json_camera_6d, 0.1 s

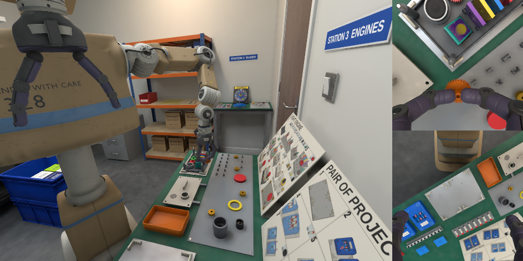R -223 -40 326, 6 94 34, 75 -27 60, 126, tips 0 -74 146, 0 74 147. L 51 144 837, 7 94 34, 82 -25 52, 4, tips 0 11 129, 0 -10 129. Base. Camera 1287, -7 -94 -34
{"right": {"position": [-0.223, -0.040, 0.326], "rotation": [-0.656, -0.220, 0.722, 0.752, -0.270, 0.601], "gripper": 0.126, "thumb": [0.000, -0.074, 0.146], "index": [0.000, 0.074, 0.147]}, "left": {"position": [0.051, 0.144, 0.837], "rotation": [-0.570, -0.241, 0.785, 0.818, -0.253, 0.517], "gripper": 0.004, "thumb": [0.000, 0.011, 0.129], "index": [0.000, -0.010, 0.129]}, "base": [0.000, 0.000, 0.000]}

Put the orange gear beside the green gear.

{"right": {"position": [-0.223, -0.040, 0.325], "rotation": [-0.656, -0.218, 0.723, 0.752, -0.270, 0.601], "gripper": 0.126, "thumb": [0.000, -0.074, 0.146], "index": [0.000, 0.074, 0.147]}, "left": {"position": [0.028, 0.126, 0.892], "rotation": [-0.570, -0.241, 0.786, 0.819, -0.249, 0.518], "gripper": 0.000, "thumb": [0.000, 0.006, 0.127], "index": [0.000, -0.002, 0.125]}, "base": [0.000, 0.000, 0.000]}
